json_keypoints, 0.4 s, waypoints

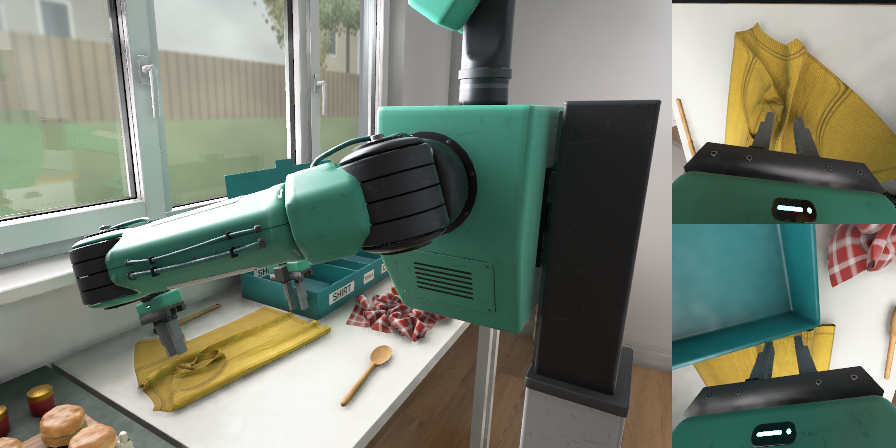R 547 -152 50, -26 0 -97, -97 0 26, 30. L 627 169 44, -44 0 -90, 90 0 -44, 30. Base. Camera -158 708 543, 55 -80 -24, -83 -56 0
{"right": {"points": [578.5, -152.0, 165.7, 571.1, -151.8, 43.3, 522.9, -151.7, 56.4]}, "left": {"points": [679.9, 169.1, 152.2, 649.1, 169.1, 33.5, 604.6, 169.3, 55.5]}, "base": [0.0, 0.0, 0.000]}

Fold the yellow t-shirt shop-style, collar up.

{"right": {"points": [658.3, -152.7, 165.8, 682.0, -153.4, 45.6, 632.1, -153.4, 46.1]}, "left": {"points": [736.9, 168.0, 165.5, 761.2, 167.1, 45.4, 711.6, 169.1, 45.6]}, "base": [-0.1, -0.1, 0.000]}
